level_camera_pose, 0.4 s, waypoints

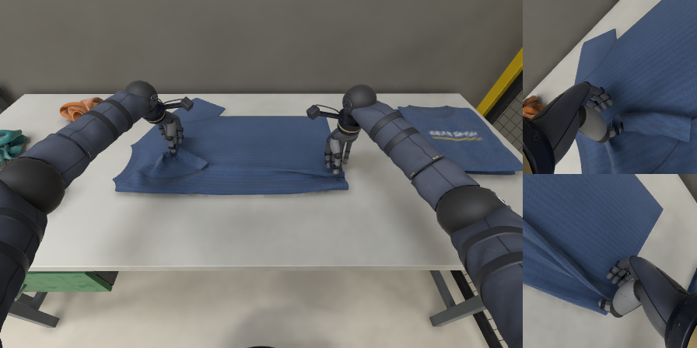R 212 531 501, 1 87 -49, 1 49 87, 42, tips 15 17 124, 21 76 125, 4 73 124, -13 73 122, -29 75 110. L -273 527 600, 0 98 -19, 1 -19 -98, 43, tips 15 -17 124, 21 -75 125, 4 -75 125, -13 -75 122, -28 -77 110. Base. Head 0 48. Camera 1366, 0 74 67, 100 0 0
R553633375501587451501549587042t500500500i500500500m500500500r500500500l500500500 L432632400500598481501481402043t500500500i500500500m500500500r500500500l500500500 B500500500 E500500

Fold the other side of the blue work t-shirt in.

R553631383500595470500530595045i501500500m500503500r500503499l501504499 L432630405500600491501491400044t500499500i500499501m500498500r500498500l501498500
